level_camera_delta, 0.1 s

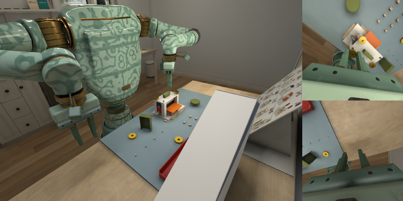R -212 291 321, 0 100 0, -73 0 -69, 34. L 78 298 707, 0 100 -1, -22 -1 -98, 23. Base. Camera 450, -3 49 87, 100 7 0

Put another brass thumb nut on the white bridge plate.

R500500500 L501500499500500500477 B500500500
